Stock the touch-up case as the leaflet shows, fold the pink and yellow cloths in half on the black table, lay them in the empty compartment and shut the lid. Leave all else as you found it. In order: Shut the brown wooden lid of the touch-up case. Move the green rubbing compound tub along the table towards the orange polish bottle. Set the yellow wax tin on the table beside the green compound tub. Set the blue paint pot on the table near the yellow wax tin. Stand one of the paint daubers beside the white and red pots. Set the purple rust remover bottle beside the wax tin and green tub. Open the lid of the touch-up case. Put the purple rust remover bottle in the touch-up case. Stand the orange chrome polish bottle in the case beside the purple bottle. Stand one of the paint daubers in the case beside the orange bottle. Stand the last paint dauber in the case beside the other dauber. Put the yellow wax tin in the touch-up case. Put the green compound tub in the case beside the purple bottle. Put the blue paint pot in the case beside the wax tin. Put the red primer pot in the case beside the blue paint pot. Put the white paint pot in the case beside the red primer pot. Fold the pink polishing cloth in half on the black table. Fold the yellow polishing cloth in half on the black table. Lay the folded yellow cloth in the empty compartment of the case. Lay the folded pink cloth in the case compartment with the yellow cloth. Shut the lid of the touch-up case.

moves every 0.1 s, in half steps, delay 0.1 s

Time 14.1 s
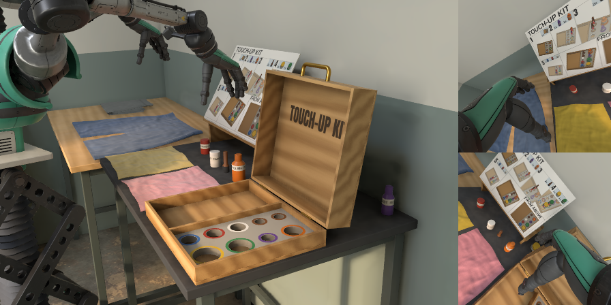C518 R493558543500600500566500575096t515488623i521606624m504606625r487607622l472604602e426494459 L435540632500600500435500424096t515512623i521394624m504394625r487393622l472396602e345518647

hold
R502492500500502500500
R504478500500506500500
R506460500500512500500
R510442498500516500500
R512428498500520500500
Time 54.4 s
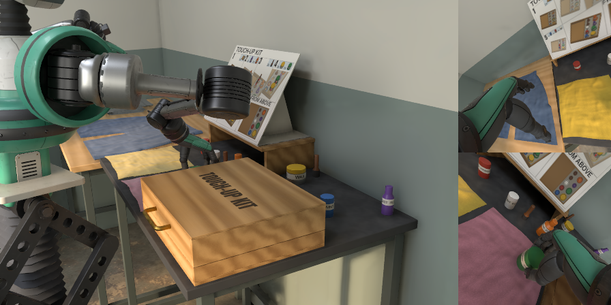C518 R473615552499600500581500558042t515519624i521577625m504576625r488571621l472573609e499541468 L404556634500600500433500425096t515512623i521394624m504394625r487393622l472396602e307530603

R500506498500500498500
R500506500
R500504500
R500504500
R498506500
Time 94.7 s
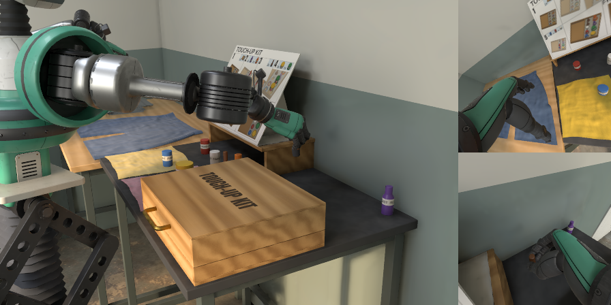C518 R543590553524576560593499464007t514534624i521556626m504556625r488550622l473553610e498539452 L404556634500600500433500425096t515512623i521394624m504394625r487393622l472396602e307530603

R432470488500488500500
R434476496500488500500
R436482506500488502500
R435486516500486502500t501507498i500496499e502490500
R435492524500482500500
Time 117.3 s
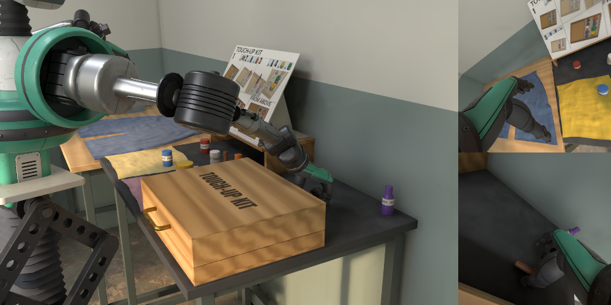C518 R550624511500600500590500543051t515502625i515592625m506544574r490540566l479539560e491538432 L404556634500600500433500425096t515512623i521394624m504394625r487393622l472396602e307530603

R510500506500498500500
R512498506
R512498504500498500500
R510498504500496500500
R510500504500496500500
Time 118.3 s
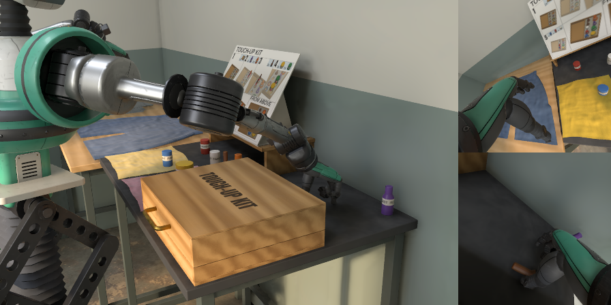C518 R555624513500600500588500547051t515502625i515592625m506544574r490540566l479539560e492539436 L404556634500600500433500425096t515512623i521394624m504394625r487393622l472396602e307530603

R510500504500496500500
R510500504500496500500
R510498504
R510498504500498500500
R510498504500496500500
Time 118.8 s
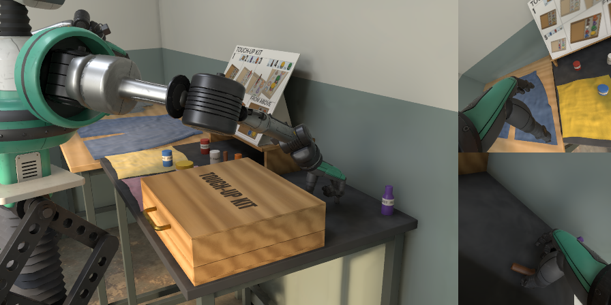C518 R557624514500600499587500550051t515502625i515592625m506544574r490540566l479539560e493540438 L404556634500600500433500425096t515512623i521394624m504394625r487393622l472396602e307530603

R512500504
R510500506500496500500
R510500506
R510498504500496500500e506494512
R510498504
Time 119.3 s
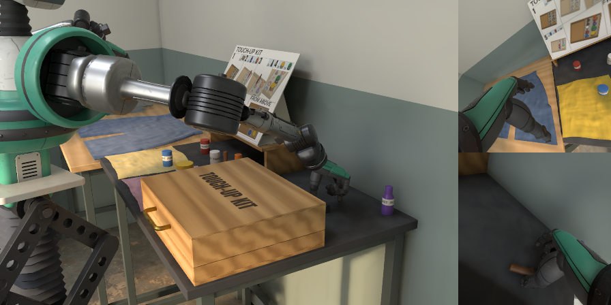C518 R560624516500600499585500552051t515502625i515592625m506544574r490540566l479539560e494540440 L404556634500600500433500425096t515512623i521394624m504394625r487393622l472396602e307530603

R512498504500496498500
R510502504
R510500504500498500500
R508500504
R506498504500498500500
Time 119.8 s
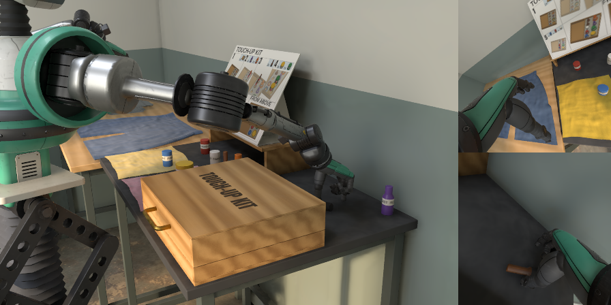C518 R563624517500600499584500554051t515502625i515592625m506544574r490540566l479539560e495540443 L404556634500600500433500425096t515512623i521394624m504394625r487393622l472396602e307530603

R504498502
hold
hold
hold
R498496498t500502499i501493493
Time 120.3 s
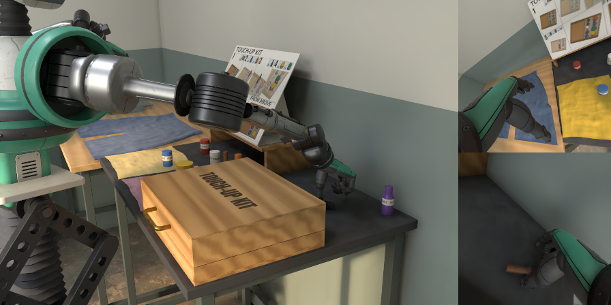C518 R564624518500600499583500555051t515502625i515592625m506544574r490540566l479539560e495540443 L404556634500600500433500425096t515512623i521394624m504394625r487393622l472396602e307530603

R494490496t500507494i501487484
R490484496t500511486i501488484
R488482496500498500500t500511484i501490490
R488484496500494500500t500509488i501490497
R488488498502490500500t501511494i501495499
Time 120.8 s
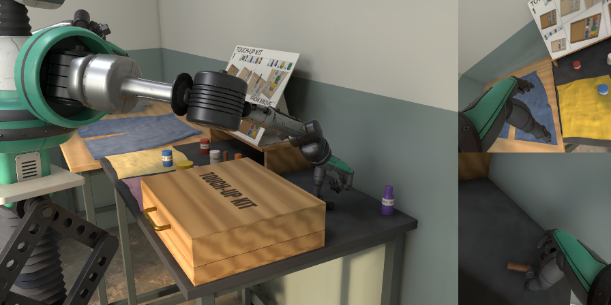C518 R562621517500600499583500556029t516515610i516574608m506544574r490540566l479539560e495539441 L404556634500600500433500425096t515512623i521394624m504394625r487393622l472396602e307530603

R486492500502486500500t502509498i501495500
R486494500500486500500t501503499i500497500
R486496502500486500500
R486498504500486500500t500499500
R486500502500486502500t500503500i500499500
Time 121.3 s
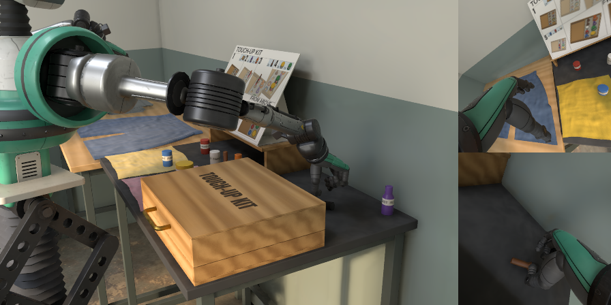C518 R558619517501600500576499565018t517523606i517568608m506544574r490540566l479539560e493538438 L404556634500600500433500425096t515512623i521394624m504394625r487393622l472396602e307530603

R488498502500486502500
R488498502500486500500t500501500i501497500r500500499l500500499
R486500502500486500500t500501500i500499500l500500499
R486502502500486500500t500502499i500498499
R488504502502486500500t500501500i499501500l500500501
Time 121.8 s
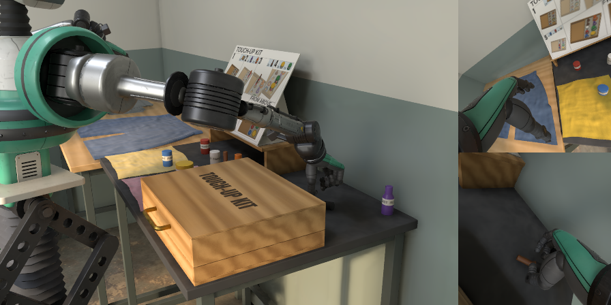C518 R555619517500600500567500574014t517526606i518566608m506544574r490540566l479539559e493538436 L404556634500600500433500425096t515512623i521394624m504394625r487393622l472396602e307530603

R490508502502488500500i500501500
R494512500500492500500
R496518502
R498522500500498500500
R500520500
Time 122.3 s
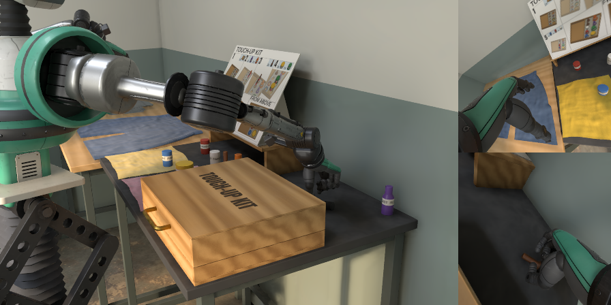C518 R553622518500600500561499579013t517527606i517567607m506544574r490540566l479539560e493538436 L404556634500600500433500425096t515512623i521394624m504394625r487393622l472396602e307530603

R502514500
R500506500
hold
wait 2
R500502500
R500504500
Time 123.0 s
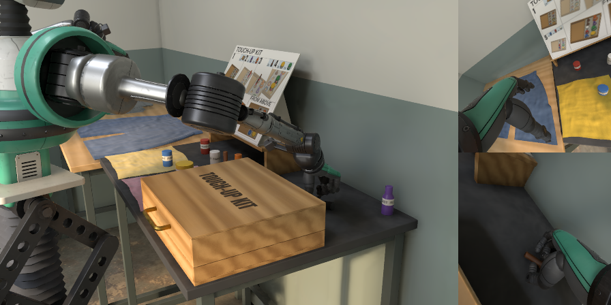C518 R553625518500600501561499579013t517527606i517567607m506544574r490540566l479539560e493539437 L404556634500600500433500425096t515512623i521394624m504394625r487393622l472396602e307530603

R500506500
R500504500498500502500
R500504500
R500504500
R500506500
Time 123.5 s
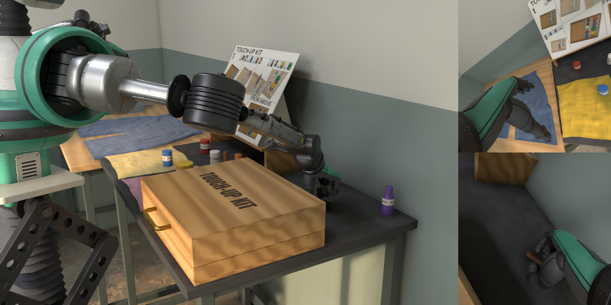C518 R553626518499600500561501579013t517527606i517567607m506544574r490540566l479539560e493540438 L404556634500600500433500425096t515512623i521394624m504394625r487393622l472396602e307530603

R500506500
R498506500
R498506498
R500508500
R500508500
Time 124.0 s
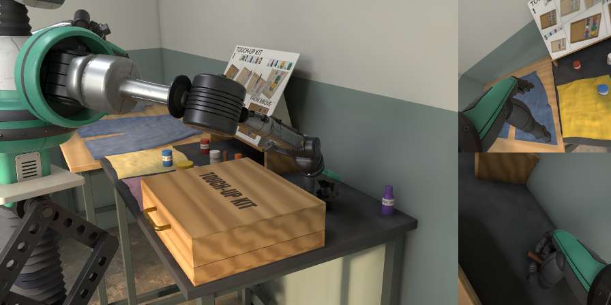C518 R553628518499600500561501579013t517527606i517567607m506544574r490540566l479539560e494540439 L404556634500600500433500425096t515512623i521394624m504394625r487393622l472396602e307530603

R500506500
R500506498
R500506500
R500500500
Ri499501501
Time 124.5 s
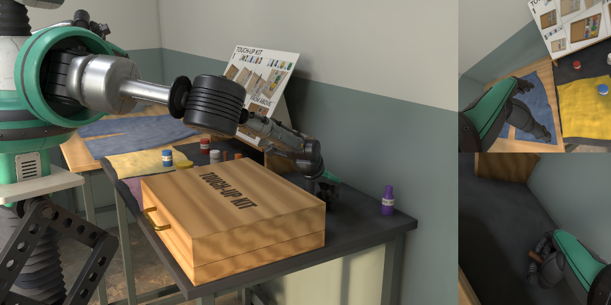C518 R553629518500600500561500579013t517527606i518566607m506544574r490540566l479539560e494541439 L404556634500600500433500425096t515512623i521394624m504394625r487393622l472396602e307530603

hold
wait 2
Ri499502501
Rt501501500i500500501
Rt501505501i501496501
R500500498t500505500
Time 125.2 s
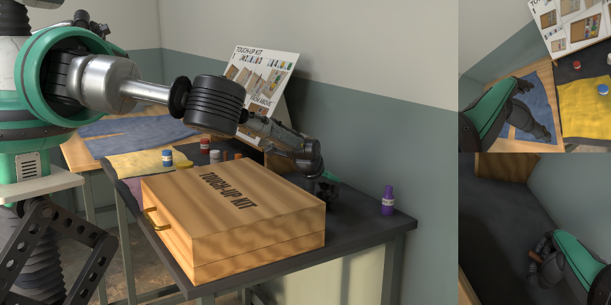C518 R553629518500600500561500579013t517527606i517566607m506544574r490540566l479539560e494541439 L404556634500600500433500425096t515512623i521394624m504394625r487393622l472396602e307530603

Rt500504500i500495500
Ri500495500
Rt500501500i500495500
Rt500502500i501495500
Rt500503500i501495500
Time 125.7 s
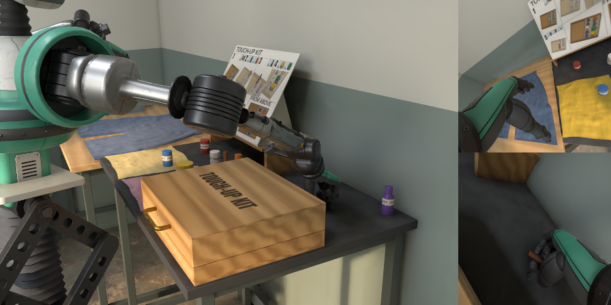C518 R553629518500600500561500579004t518532606i518560608m506544574r490540566l479539560e494541439 L404556634500600500433500425096t515512623i521394624m504394625r487393622l472396602e307530603

Rt500500499i500499499
Rt500501498i500498498m500500498r500500498l500500498
Rm500500497r500500497l501500497
Rt501503499i501497499m500500497r500500497
Rm500500497r500500497l501500497
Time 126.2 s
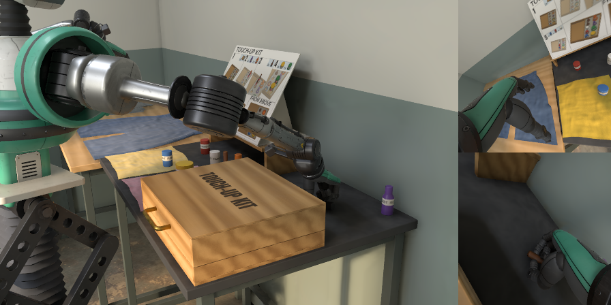C518 R553629517499600500561501579003t517533606i518558607m506544572r490540564l479539558e494541439 L404556634500600500433500425096t515512623i521394624m504394625r487393622l472396602e307530603

Rm500500497r500500497
R500502500i500497499m500500497r500501498l500500498
Rm500500497l500501498
hold
Rr499501499
